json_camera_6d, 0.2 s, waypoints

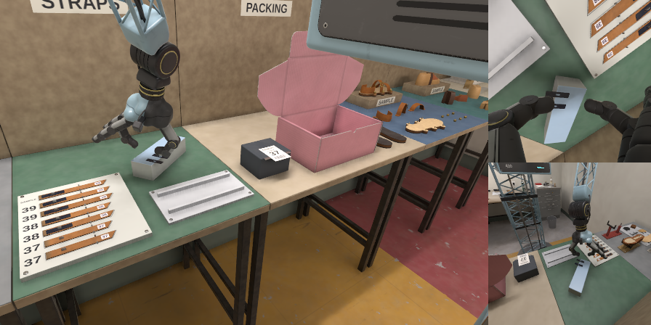R -276 -37 849, -28 74 61, -95 -29 -7, 47, tips 0 -36 158, 30 124 157, 0 34 160, -30 125 157. Base. Camera 496, 5 -87 -49
{"arm": {"position": [-0.276, -0.037, 0.849], "rotation": [-0.127, 0.601, -0.789, -0.953, -0.295, -0.071], "gripper": 0.047, "thumb": [0.000, -0.036, 0.158], "index": [0.030, 0.124, 0.157], "middle": [0.000, 0.034, 0.160], "ring": [-0.030, 0.125, 0.157]}, "base": [0.000, 0.000, 0.000]}

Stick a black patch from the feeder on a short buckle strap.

{"arm": {"position": [-0.263, -0.041, 0.874], "rotation": [-0.201, 0.547, -0.812, -0.960, -0.274, 0.053], "gripper": 0.048, "thumb": [0.000, -0.037, 0.158], "index": [0.030, 0.124, 0.157], "middle": [0.000, 0.034, 0.160], "ring": [-0.030, 0.124, 0.157]}, "base": [0.000, 0.000, 0.000]}
